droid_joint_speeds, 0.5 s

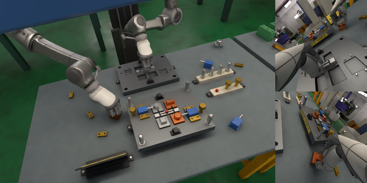R joints 41 55 -75 100 40 -31 29, 611 -216 40, 0 0 -100, 75 67 0, 17, tips 15 26 134, 17 72 135, 7 47 80, -11 44 71. L joints 0 10 -64 113 -34 -86 65, 396 -4 52, 9 1 -100, -99 -4 -9, 3, tips 16 -36 134, 18 -61 135, 7 -48 68, -11 -46 60. Torso joints 871. Base. Camera 1077 -161 643, -67 9 -74, 26 96 -11

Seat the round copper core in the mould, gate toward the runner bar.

[0.00, 0.00, 0.00, 0.00, 0.01, 0.00, 0.00, 1.00, -0.001, 0.010, -0.002, 0.002, -0.014, -0.003, 0.000, 0.000, 0.000, 0.000, 0.000, 0.000, -0.01, 0.01, 0.00, -0.03, 0.00, 0.03, 0.02, 1.00, 0.000, 0.000, 0.000, 0.000, 0.000, 0.000, 0.000, 0.000, 0.000, 0.000, 0.000, 0.000, 0.000, 0.000, 0.000, 0.000]
